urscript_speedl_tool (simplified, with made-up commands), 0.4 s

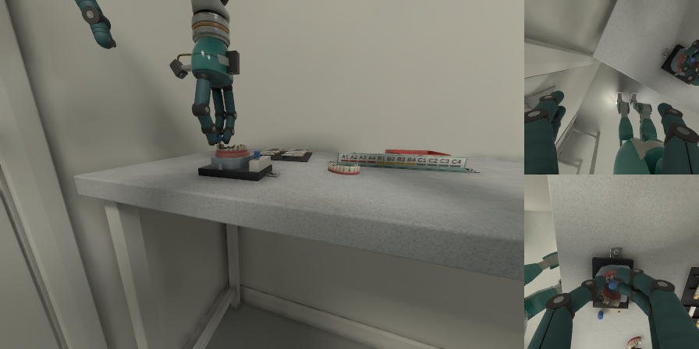R -84 8 333, -1 100 0, 24 0 97, 14, tips 0 -16 146, 12 14 147, -12 15 146. L -267 -114 239, 0 100 0, 99 0 10, 126, tips 0 75 145, 12 -74 147, -12 -74 147. Base. Camera 78, 0 24 97, 100 0 0

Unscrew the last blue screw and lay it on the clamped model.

right: speedl(in_tool([-0.005, 0.008, 0.000, 0.00, -0.01, 2.16]), a=5)
right: rq_move(226)
right: set_thumb([0.000, 0.000, 0.000])
right: set_index([0.000, 0.000, 0.000])
right: set_middle([0.000, 0.000, 0.000])
left: speedl(in_tool([0.000, 0.000, 0.000, 0.00, 0.00, 0.00]), a=5)
left: rq_move(0)
left: set_thumb([0.000, 0.000, 0.000])
left: set_index([0.000, 0.000, 0.000])
left: set_middle([0.000, 0.000, 0.000])
set_base([0.000, 0.000, 0.000])
